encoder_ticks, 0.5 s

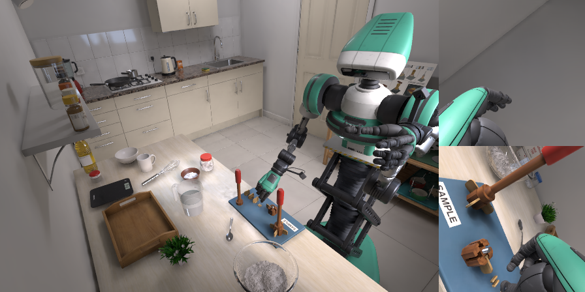R joints 0 21 -23 121 -8 -71 7, 447 -177 66, 16 -33 -93, 95 31 6, 6, tips 15 32 125, 16 62 125, 6 43 74, -10 40 66, -22 39 60. L joints 41 -6 10 126 6 -62 75, 570 234 584, 81 -58 11, -57 -81 -14, 96, tips 15 12 123, 21 -106 124, 4 -106 125, -13 -107 122, -28 -104 102. Torso joints 293. Base. Camera 1086 430 855, -49 -72 -49, -79 60 -8
2051,2291,1792,3420,1958,1241,2123,6,15,32,125,16,62,125,6,43,74,-10,40,66,-22,39,60,2513,1985,2160,3479,2112,1339,2905,96,15,12,123,21,-106,124,4,-106,125,-13,-107,122,-28,-104,102,293,0,0,2048

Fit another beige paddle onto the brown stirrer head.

2142,2606,1825,3319,2731,1429,1483,6,15,31,125,16,62,125,6,43,74,-10,40,66,-21,39,60,2512,1985,2160,3479,2112,1339,2905,96,15,12,123,21,-106,124,4,-106,125,-13,-107,122,-28,-104,102,293,0,0,2048
